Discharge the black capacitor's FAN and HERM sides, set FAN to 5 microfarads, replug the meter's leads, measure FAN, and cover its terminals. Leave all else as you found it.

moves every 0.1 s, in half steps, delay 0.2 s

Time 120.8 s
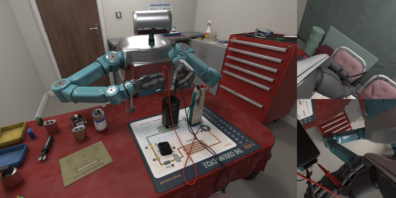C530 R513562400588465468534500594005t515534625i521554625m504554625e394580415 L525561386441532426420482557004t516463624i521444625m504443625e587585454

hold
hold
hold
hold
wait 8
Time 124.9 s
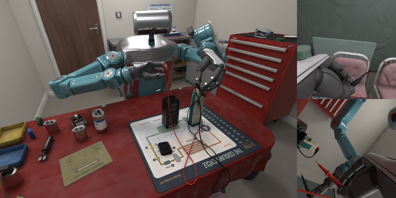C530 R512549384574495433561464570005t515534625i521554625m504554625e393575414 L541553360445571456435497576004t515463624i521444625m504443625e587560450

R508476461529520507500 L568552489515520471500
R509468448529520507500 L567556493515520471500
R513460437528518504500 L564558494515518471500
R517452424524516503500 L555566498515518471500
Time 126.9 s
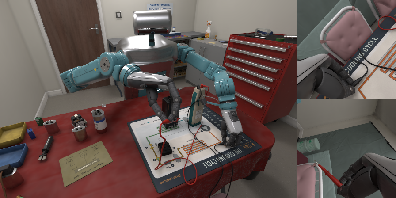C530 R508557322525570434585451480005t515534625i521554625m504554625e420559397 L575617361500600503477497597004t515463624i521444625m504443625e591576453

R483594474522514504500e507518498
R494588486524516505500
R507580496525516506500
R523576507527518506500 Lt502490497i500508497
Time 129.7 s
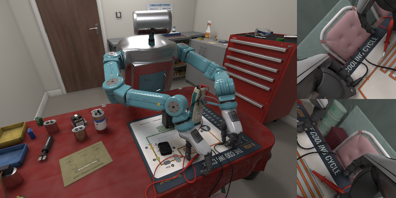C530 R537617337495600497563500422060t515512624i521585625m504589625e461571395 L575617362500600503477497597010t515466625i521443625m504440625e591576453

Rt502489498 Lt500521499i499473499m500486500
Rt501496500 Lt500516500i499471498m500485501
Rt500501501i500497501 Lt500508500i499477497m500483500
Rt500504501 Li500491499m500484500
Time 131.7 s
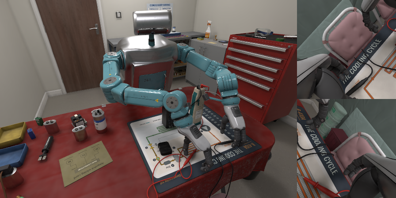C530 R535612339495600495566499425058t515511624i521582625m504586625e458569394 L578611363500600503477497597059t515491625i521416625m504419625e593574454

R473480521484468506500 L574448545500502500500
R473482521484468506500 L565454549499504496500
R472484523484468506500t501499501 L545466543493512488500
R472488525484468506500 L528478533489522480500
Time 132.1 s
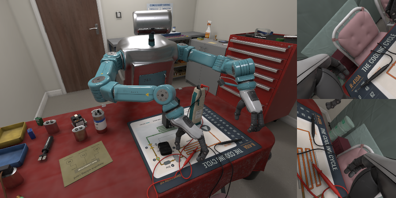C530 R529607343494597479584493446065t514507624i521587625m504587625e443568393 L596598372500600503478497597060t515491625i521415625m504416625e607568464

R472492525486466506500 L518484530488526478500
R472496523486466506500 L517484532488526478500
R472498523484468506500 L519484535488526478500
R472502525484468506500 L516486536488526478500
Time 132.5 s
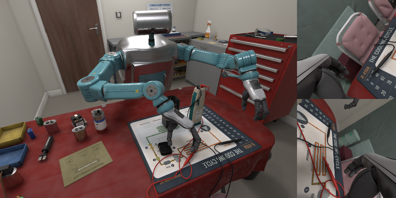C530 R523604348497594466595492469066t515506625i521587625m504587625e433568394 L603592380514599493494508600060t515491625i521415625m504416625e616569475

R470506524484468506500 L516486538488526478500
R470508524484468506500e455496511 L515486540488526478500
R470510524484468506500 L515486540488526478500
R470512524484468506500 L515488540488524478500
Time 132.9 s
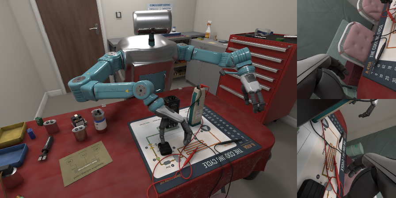C530 R518604352502589455599493490066t515506625i521587625m504587625e425568395 L607589386527594481513516598060t515491625i521415625m504416625e621570483

R470514524483468507500 L515486540486524477500e522494565
R472512523486470506500 L515488540488526478500
R483506514491480503500 L515486540488526478500
L516488538488524478500
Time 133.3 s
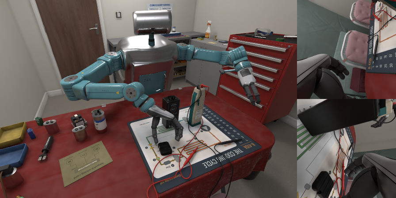C530 R511606358511582444598499518066t515506625i521587625m504587625e414568400 L611585395539585464536522591060t515491625i521415625m504416625e627569500

R500502500 L510494524492516485500
L504498507
hold
hold
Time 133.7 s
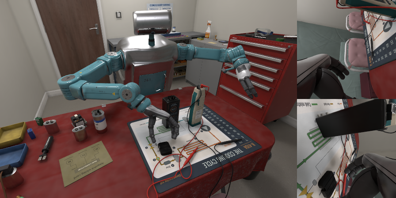C530 R510607359514581442597500524066t515506625i521587625m504587625e413569400 L614583401544576452552522582060t515491625i521415625m504416625e629569509

R503518497
R504536493
R504542493 L500502500
R504532495
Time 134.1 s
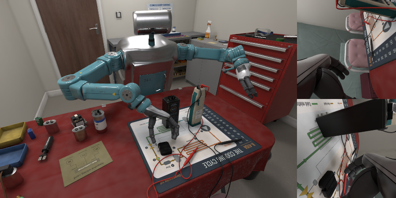C530 R510610358514581443597501524066t515506625i521587625m504587625e413570400 L614583401543576452552522583060t515491625i521415625m504416625e629569509

R503524497
R501518496
hold
hold
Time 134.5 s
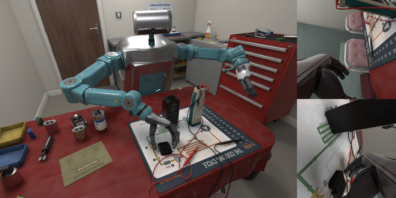C530 R511616357514581443597501524066t515506625i521587625m504587625e414572400 L614583401543576452552522583060t515491625i521415625m504416625e629569509

R500502500t500502499i500497500m500497500
Rt500504499i500495500m500495500
Rt500504500
Rt500506500i501495500m500495500
Ri501495500m500495500
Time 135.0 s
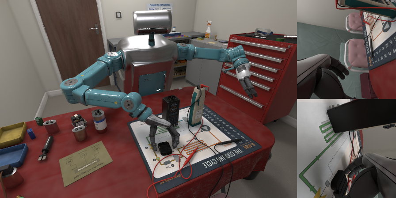C530 R511617357514581443597500524062t515508624i521586625m504585625e414573400 L614583401543576452552522583060t515491625i521415625m504416625e629569509

Rt500505500i501495500m500495500
Rt500504500i500495500m500495500
Rt500504500i500495500m500496500
Rt500504500i500495500m500496500
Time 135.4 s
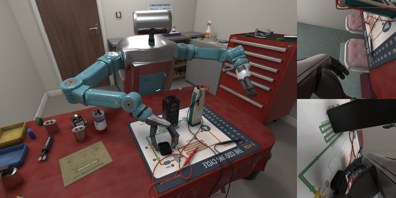C530 R511617357514581443597500524052t515513624i521582625m504579625e414573400 L614583401543576452552522583060t515491625i521415625m504416625e629569509

Rt500504500i500495500m500496500
Ri501495500m500496500
Rt500499500i501495500m500501500
Rt500504500i500498500m500499500
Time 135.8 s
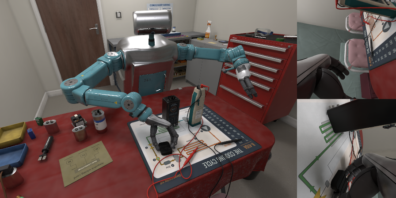C530 R511617357514581443597500524043t516517624i521577625m504574625e414573400 L614583401543576452552522583060t515491625i521415625m504416625e629569509

Rt501515498i500492499m500496499
Rt502525494i500486497m500492498
Rt502526494i500483497m500492498
R498498499t502526493i500482496m500490497
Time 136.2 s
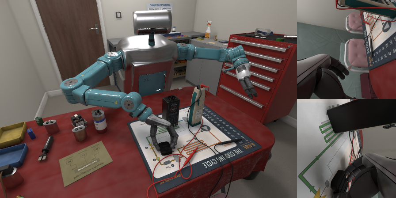C530 R511617357514581443597500524040t516520624i521577625m504574625e414573400 L614583401543576452552522583060t515491625i521415625m504416625e629569509

R498480499m500489497
R500456500500498500500t501522495i500484497m500490498
R501446502500494500500t501517496i500487498m500492498
R501448504500488500500t501518496
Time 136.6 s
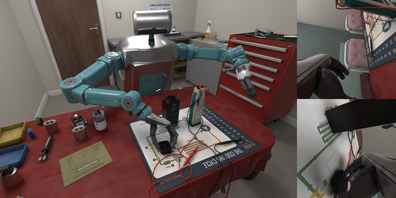C530 R511614357514581443597500524040t516520624i521576625m504573625e414572400 L614583401543576452552522583060t515491625i521415625m504416625e629569509

R500454506502478501500
R500456508501468502500
R502458509500464500500t501520496e503484497
R502460509500462500500t501522495i499485497m501491498e507486496
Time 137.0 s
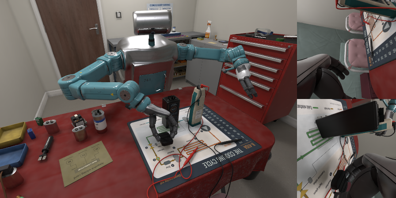C530 R511603358520581445593501536040t516520624i521576625m504573625e413568400 L614583401543576452552522583060t515491625i521415625m504416625e629569509

R500460508500462500500t502525493i499483496m501490497
R501458511500464500500t502526493
R501460511500464500500
R502460509500462500500
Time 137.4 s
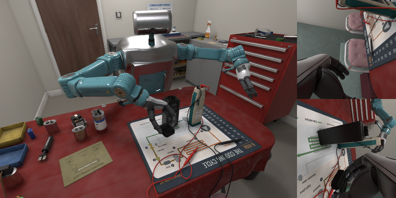C530 R512593361536581454578501563039t515520624i521576625m504573626e416565398 L614583401543576452552522583060t515491625i521415625m504416625e629569509

R502462509500462500500
R501462511500464500500
R500462513500464500500
R502466513502464501500t502523494i499485497
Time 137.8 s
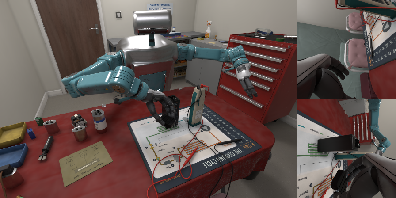C530 R512586364547581465560500580039t515520624i521576625m505573626e421564397 L614583401543576452552522583060t515491625i521415625m504416625e629569509

R504470514502464501500t502526493i499483496e540480491
R504474516499464502500t502519496i500487498m500492498e540478491
R504476520499464502500t502518496i500488498e539484495
R507480525500464500500e539486495
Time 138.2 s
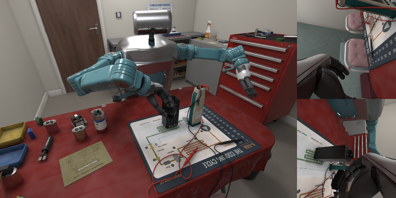C530 R513578367555581479536500593039t515520624i521576625m504573626e429561394 L614583401543576452552522583060t515491625i521415625m504416625e629569509

R509482534500464500500
R508486542499464502500
R511494547500464500500
R512500552500462500500
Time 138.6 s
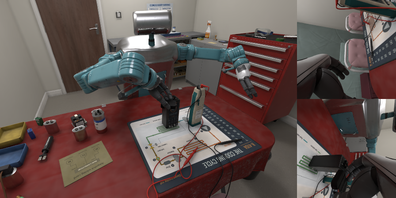C530 R515574374558581495509500600040t516520624i521576625m504573626e437558393 L614583401543576452552522583060t515491625i521415625m504416625e629569509

R513506554500462500500
R515508555502464501500
R514508557502464501500
R513506554500466500500e529498500
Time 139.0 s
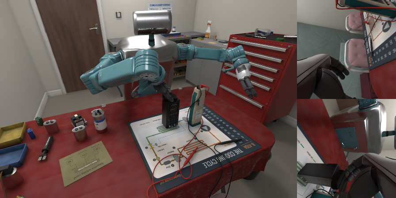C530 R517574386558581511482500598040t516520624i521576625m504573626e443558393 L614583401543576452552522583060t515491625i521415625m504416625e629569509

R509504534500478500500
hold
hold
hold
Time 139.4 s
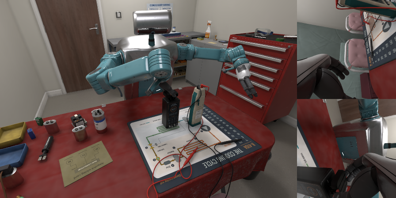C530 R520575395554581522462500593040t516520624i521576625m504573626e449559393 L614583401543576452552522583060t515491625i521415625m504416625e629569509

R501508498504502493500
R502514494506502487500
R500516494505502491500
R501512498
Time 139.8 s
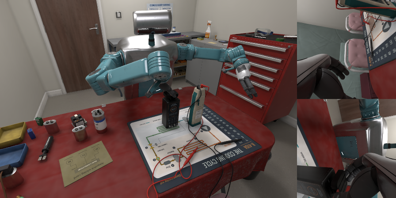C530 R520577395558578524463499593040t516520624i521576625m504573626e447561393 L614583401543576452552522583060t515491625i521415625m504416625e629569509

R499512502501500498500
R500514500
R500514500
R500512500
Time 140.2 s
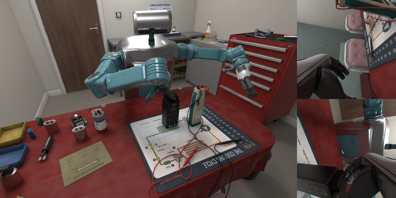C530 R520579395560576524463499593040t516520624i521576625m504573626e446563393 L614583401543576452552522583060t515491625i521415625m504416625e629569509

R500516500t501520496i499487498m500492497
R500520500t502522495i499485497m500491497
R500524500t503525494i500484497m501490497
R502526499t504527493i500483496
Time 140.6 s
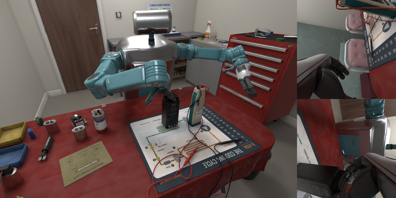C530 R520580395561576524464499593040t514519624i520576625m504573625e446564393 L614583401543576452552522583060t515491625i521415625m504416625e629569509

R502526499t504527493m501491497
R502524499
R502514499
R502504499
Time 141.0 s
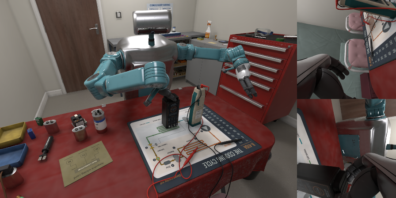C530 R520581395561575524464499593040t513519624i519575625m503573625e445565393 L614583401543576452552522583060t515491625i521415625m504416625e629569509

R502498499
R502492501
R500492500
R500490500t501523494i501485497m500492498
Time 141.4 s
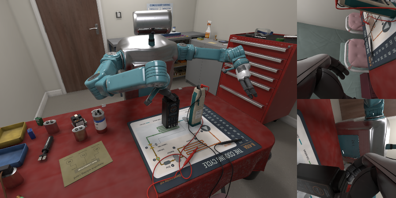C530 R520580395560576524464499593040t515519624i520575625m504573625e446564393 L614583401543576452552522583060t515491625i521415625m504416625e629569509

Rt501525494i500484497m500491498
Rt500526493i500483497
hold
hold
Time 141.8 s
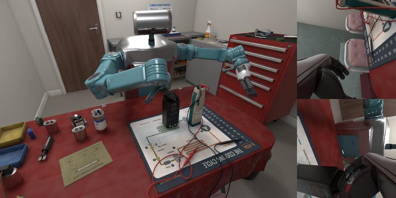C530 R520579395560577524464499593040t515520624i521576625m504573625e446564393 L614583401543576452552522583060t515491625i521415625m504416625e629569509

hold
hold
hold
hold
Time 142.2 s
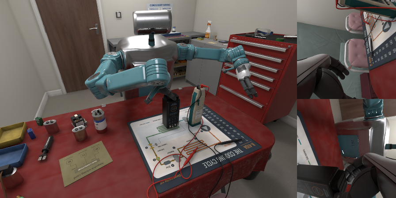C530 R520579395560576524463499593039t515520624i521576626m504573626e446564393 L614583401543576452552522583060t515491625i521415625m504416625e629569509

R500502500t500522495i499485497m500492497
R500504500t500509499i500494499m500496499e496496499
Rt500499500i500501500m500501500
Rt500499500
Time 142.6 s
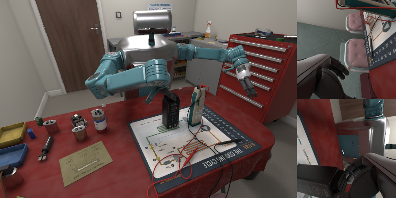C530 R520580395560576524463499593040t515520624i521576626m504573626e446564393 L614583401543576452552522583060t515491625i521415625m504416625e629569509

Rt500499500i500502500m500503500
R498498499t500499500i500502500m500503500
R494484498t500496500i500504500m500506500
R490468497t500490500i500509500m500510500
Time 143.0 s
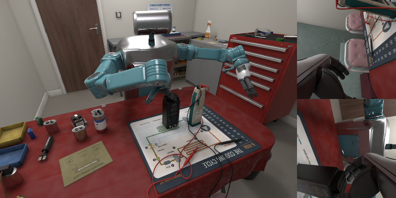C530 R520579395560576524463499593045t515516625i521578626m504575626e446563393 L614583401543576452552522583060t515491625i521415625m504416625e629569509

R490460497i500507500
R493462496t500495500i500504500
R497474497
R498492499
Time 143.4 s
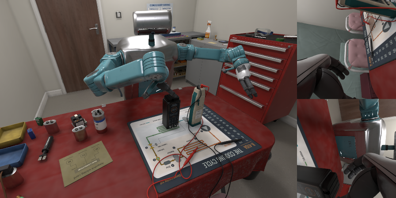C530 R518573394560576524463499593062t515508625i521586626m504584626e446561393 L614583401543576452552522583060t515491625i521415625m504416625e629569509

hold
hold
R503502489505514504500t500503500i500498500m500497500
R505504476508530507500t500509500i500493500m500491500
R507506471510536509500t500512500i500489500m500488500e481498501
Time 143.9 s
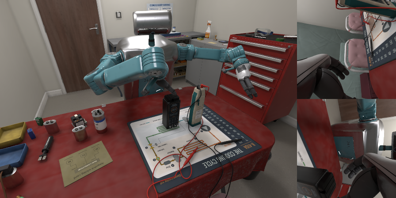C530 R518571394560576524465499593062t515508625i521586626m504585626e446559393 L614583401543576452552522583060t515491625i521415625m504416625e629569509

R507506471510536507500t500511500i500489500m500488500
R507506471510536507500t500510500i500488500m500488500
R506506473510536507500t500510500i500494500m500494500
R508506473510534507500t500503500i500493500m500495500
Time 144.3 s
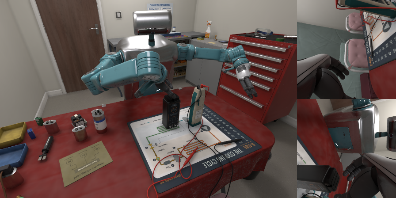C530 R519572388560578515487491599041t515519625i521576626m504574626e443559393 L614583401543576452552522583060t515491625i521415625m504416625e629569509

R508506473510534507500t500504500
R509506471510536507500t500503499i500495499m500497499
R507504471510536507500t501510498i500493498m500496499e481496501
R506504473510536507500t500501500i500499500m501500500
